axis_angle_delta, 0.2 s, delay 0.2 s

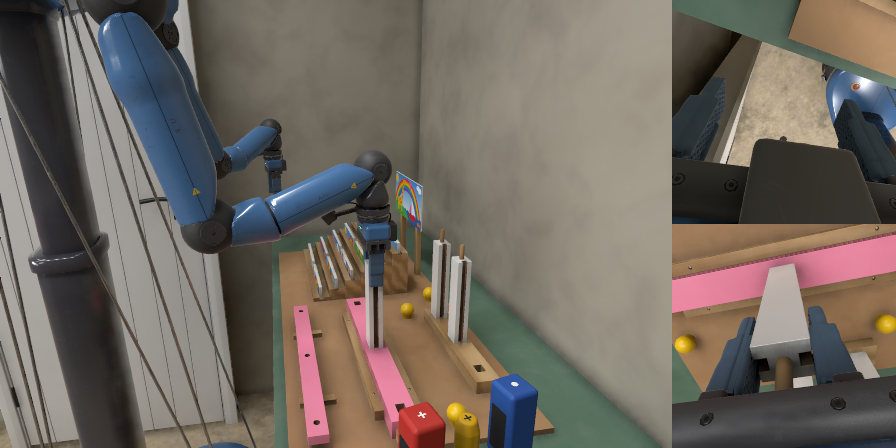R 470 -182 214, 0 0 -100, 16 99 0, 40. L 390 570 243, 0 0 -100, 0 -100 0, 94. Base. Camera 163 -951 581, 27 92 -29, 95 -29 -3

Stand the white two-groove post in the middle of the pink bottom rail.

right position: 0.0 0.0 -0.2; gripper: 6.0
left position: 0.0 0.0 0.0
